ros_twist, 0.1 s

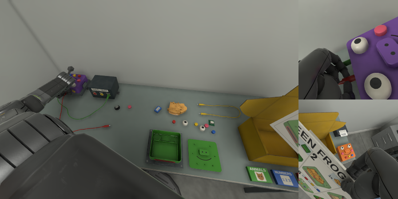R 316 -406 572, -19 11 -97, 84 -49 -22, 0, tips 16 41 124, 19 54 125, 5 52 124, -13 49 122, -27 51 108. L 239 791 33, 15 14 -98, 47 -88 -5, 0, tips 16 -37 105, 19 -56 107, 7 -45 63, -10 -43 56, -22 -41 51. Base. Head 30 52. Camera 53 37 664, 53 31 -79, 50 -87 0

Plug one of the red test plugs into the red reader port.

right_twist: {linear: {x: 0.000, y: 0.000, z: 0.000}, angular: {x: 0.00, y: 0.00, z: 0.00}}
right_gripper: {position: 0.000}
right_thumb: {thumb_x: 0.000, thumb_y: 0.000, thumb_z: 0.000}
right_index: {index_x: 0.000, index_y: 0.000, index_z: 0.000}
right_middle: {middle_x: 0.000, middle_y: 0.000, middle_z: 0.000}
right_ring: {ring_x: 0.000, ring_y: 0.000, ring_z: 0.000}
right_little: {little_x: 0.000, little_y: 0.000, little_z: 0.000}
left_twist: {linear: {x: 0.025, y: -0.003, z: 0.000}, angular: {x: 0.00, y: 0.03, z: -0.03}}
left_gripper: {position: 0.000}
left_thumb: {thumb_x: 0.000, thumb_y: 0.000, thumb_z: 0.000}
left_index: {index_x: 0.000, index_y: 0.000, index_z: 0.000}
left_middle: {middle_x: 0.000, middle_y: 0.000, middle_z: 0.000}
left_ring: {ring_x: 0.000, ring_y: 0.000, ring_z: 0.000}
left_little: {little_x: 0.000, little_y: 0.000, little_z: 0.000}
cmd_vel: {linear: {x: 0.000, y: 0.000}, angular: {z: 0.00}}
head: {pan: 0.00, tilt: 0.00}
